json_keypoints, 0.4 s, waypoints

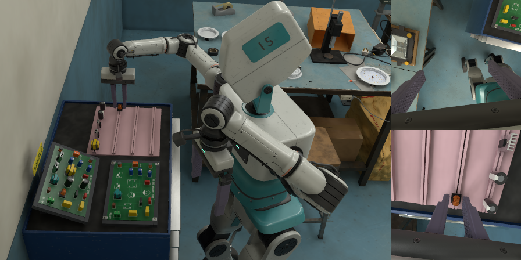R 375 -520 36, 0 0 -100, 93 -38 0, 26. L 364 259 321, 0 0 -100, 0 -100 0, 128. Base. Camera 763 949 1202, -34 -68 -65, -91 40 7
{"right": {"points": [375.0, -519.6, 155.9, 353.5, -510.9, 35.9, 396.4, -528.5, 35.9]}, "left": {"points": [364.2, 258.9, 441.4, 364.3, 184.7, 321.6, 364.0, 332.7, 321.3]}, "base": [0.0, 0.0, 0.000]}

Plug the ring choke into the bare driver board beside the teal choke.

{"right": {"points": [374.9, -519.6, 148.9, 365.5, -515.9, 28.9, 384.4, -523.5, 28.9]}, "left": {"points": [364.4, 258.9, 441.5, 364.5, 184.7, 321.6, 364.2, 332.7, 321.3]}}
